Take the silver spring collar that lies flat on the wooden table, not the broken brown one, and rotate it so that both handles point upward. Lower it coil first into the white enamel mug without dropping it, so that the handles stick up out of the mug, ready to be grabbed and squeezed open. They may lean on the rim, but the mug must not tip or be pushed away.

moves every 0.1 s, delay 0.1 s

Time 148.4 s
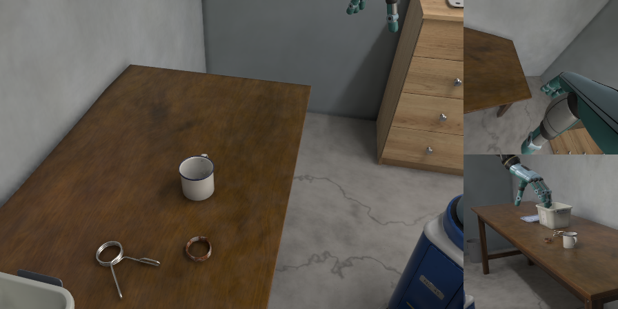C541 R588596499500600500449500586114t518487647i525624648m505625649r485625645l467623622e686543400

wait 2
Ri501500500r500488501l500497501
Ri502500500m502500500r500451492l502474508
Ri503500500r502431465l507437495
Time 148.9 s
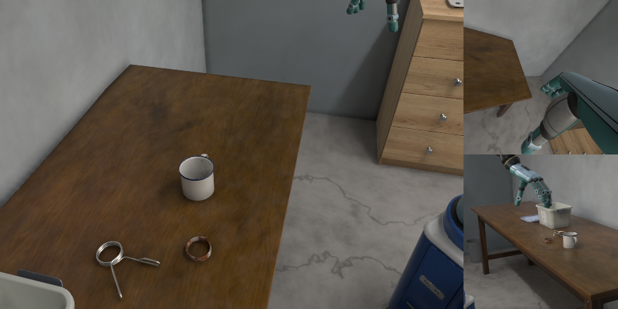C541 R588596499500600500449500586114t518487647i525624648m505625649r485622645l467622623e686543400

Rm502500500r503443437l509430461
Rr503475446l506456446
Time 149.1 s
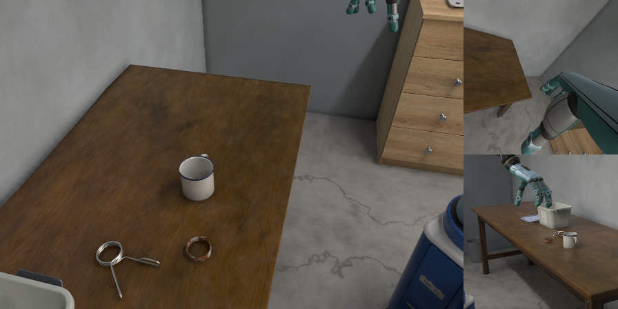C541 R588596499500600500449500586114t518487647i527624649m506625649r485573633l469589630e686543400

Rl501489459
R500500500l500501485
